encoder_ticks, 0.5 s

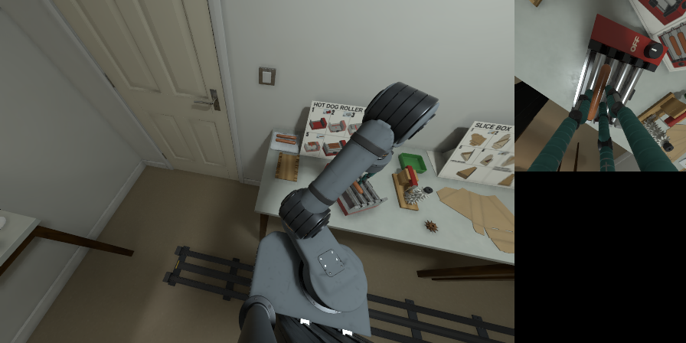R joints -36 76 31 109 -15 39 45, 477 -169 1011, 6 -11 -99, 100 -2 6, 30. Torso joints 856. Base. Camera 9 182 1677, 53 11 -84, 20 -98 0
1634,2916,2405,3285,1880,2488,2564,30,856,0,0,2048

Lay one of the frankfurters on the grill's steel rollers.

1639,2929,2422,3287,1876,2462,2582,24,856,0,0,2048
